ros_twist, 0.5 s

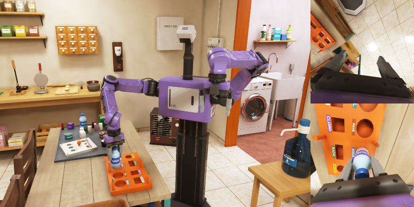R 556 -212 924, 0 0 -100, 87 -50 0, 48. L 520 274 1231, 0 0 -100, 0 100 0, 94. Base. Camera 1445 456 1534, -86 -42 -29, -44 90 0

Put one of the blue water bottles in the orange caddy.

right_twist: {linear: {x: 0.001, y: 0.001, z: -0.003}, angular: {x: 0.00, y: 0.00, z: 0.00}}
right_gripper: {position: 0.058}
left_twist: {linear: {x: 0.000, y: 0.000, z: 0.000}, angular: {x: 0.00, y: 0.00, z: 0.00}}
left_gripper: {position: 0.094}
cmd_vel: {linear: {x: 0.000, y: 0.000}, angular: {z: 0.000}}
